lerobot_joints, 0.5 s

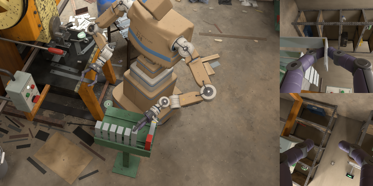R joints 49 28 -85 109 47 -64 -75, 531 -117 106, 90 13 -42, -28 90 -33, 42, tips 0 -30 146, 0 29 147. L joints 61 71 -81 113 22 -39 -107, 583 409 229, 99 1 -15, 14 2 99, 0, tips 0 7 144, 0 -5 145. Torso joints 322. Base. Camera 1111 885 1655, -42 -37 -83, -71 70 5
{"right_j1.pos": 48.6, "right_j2.pos": 28.0, "right_j3.pos": -85.1, "right_j4.pos": 109.0, "right_j5.pos": 46.9, "right_j6.pos": -63.7, "right_j7.pos": -75.0, "right_grip.pos": 33, "right_thumb_x.pos": 0.0, "right_thumb_y.pos": -29.7, "right_thumb_z.pos": 146.3, "right_index_x.pos": 0.0, "right_index_y.pos": 28.7, "right_index_z.pos": 146.7, "left_j1.pos": 61.2, "left_j2.pos": 70.7, "left_j3.pos": -80.9, "left_j4.pos": 112.6, "left_j5.pos": 22.5, "left_j6.pos": -39.4, "left_j7.pos": -107.3, "left_grip.pos": 0, "left_thumb_x.pos": 0.0, "left_thumb_y.pos": 7.3, "left_thumb_z.pos": 144.5, "left_index_x.pos": 0.0, "left_index_y.pos": -5.2, "left_index_z.pos": 145.5, "t1.pos": 321.6, "forward.pos": 0.0, "left.pos": 0.0, "turn_left.pos": 0.0}

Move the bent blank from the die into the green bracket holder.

{"right_j1.pos": 48.5, "right_j2.pos": 28.1, "right_j3.pos": -85.0, "right_j4.pos": 109.0, "right_j5.pos": 46.7, "right_j6.pos": -63.5, "right_j7.pos": -74.9, "right_grip.pos": 34, "right_thumb_x.pos": 0.0, "right_thumb_y.pos": -30.5, "right_thumb_z.pos": 146.3, "right_index_x.pos": 0.0, "right_index_y.pos": 28.9, "right_index_z.pos": 146.7, "left_j1.pos": 54.4, "left_j2.pos": 65.9, "left_j3.pos": -83.8, "left_j4.pos": 106.0, "left_j5.pos": 33.5, "left_j6.pos": -34.7, "left_j7.pos": -112.8, "left_grip.pos": 0, "left_thumb_x.pos": 0.0, "left_thumb_y.pos": -19.0, "left_thumb_z.pos": 127.6, "left_index_x.pos": 0.0, "left_index_y.pos": 32.4, "left_index_z.pos": 117.1, "t1.pos": 321.6, "forward.pos": 0.0, "left.pos": 0.0, "turn_left.pos": 0.0}
